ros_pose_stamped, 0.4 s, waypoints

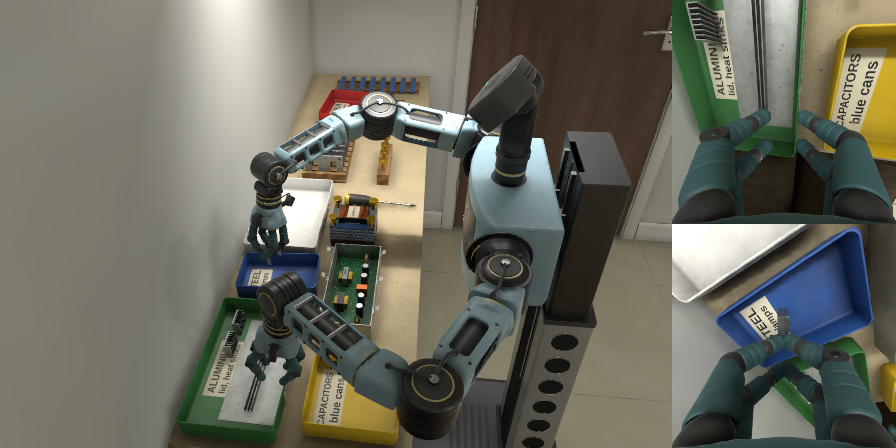R 588 -23 111, 9 19 -98, -90 44 1, 0, tips 19 -5 130, 19 5 130, -19 4 131, -19 -5 130. L 491 322 116, 18 0 -98, -98 -1 -18, 26, tips 18 21 131, 19 -21 131, -19 -21 131, -19 21 131. Base. Camera 225 1000 1069, 14 -76 -64, -99 -15 -5
right_pose: {position: {x: 0.5884, y: -0.0226, z: 0.1107}, orientation: {x: -0.524, y: 0.845, z: 0.057, w: 0.086}}
right_gripper: {position: 0.0000}
right_thumb: {thumb_x: 0.0185, thumb_y: -0.0051, thumb_z: 0.1295}
right_index: {index_x: 0.0186, index_y: 0.0048, index_z: 0.1303}
right_middle: {middle_x: -0.0186, middle_y: 0.0038, middle_z: 0.1311}
right_ring: {ring_x: -0.0186, ring_y: -0.0045, ring_z: 0.1299}
left_pose: {position: {x: 0.4913, y: 0.3219, z: 0.1160}, orientation: {x: -0.706, y: 0.702, z: -0.062, w: 0.063}}
left_gripper: {position: 0.0261}
left_thumb: {thumb_x: 0.0181, thumb_y: 0.0210, thumb_z: 0.1313}
left_index: {index_x: 0.0186, index_y: -0.0213, index_z: 0.1314}
left_middle: {middle_x: -0.0186, middle_y: -0.0208, middle_z: 0.1307}
left_ring: {ring_x: -0.0186, ring_y: 0.0214, ring_z: 0.1313}
base: {forward: 0.0000, left: 0.0000, turn_left: 0.000}

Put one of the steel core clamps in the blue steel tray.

right_pose: {position: {x: 0.5896, y: -0.0216, z: 0.1031}, orientation: {x: -0.525, y: 0.845, z: 0.054, w: 0.088}}
right_gripper: {position: 0.0005}
right_thumb: {thumb_x: 0.0185, thumb_y: 0.0324, thumb_z: 0.0970}
right_index: {index_x: 0.0186, index_y: -0.0412, index_z: 0.0693}
right_middle: {middle_x: -0.0186, middle_y: -0.0442, middle_z: 0.0678}
right_ring: {ring_x: -0.0186, ring_y: 0.0406, ring_z: 0.0713}
left_pose: {position: {x: 0.4915, y: 0.3219, z: 0.1159}, orientation: {x: -0.706, y: 0.702, z: -0.062, w: 0.063}}
left_gripper: {position: 0.0258}
left_index: {index_x: 0.0186, index_y: -0.0212, index_z: 0.1315}
left_middle: {middle_x: -0.0186, middle_y: -0.0209, middle_z: 0.1306}
left_ring: {ring_x: -0.0186, ring_y: 0.0213, ring_z: 0.1313}
base: {forward: 0.0001, left: 0.0000, turn_left: 0.000}
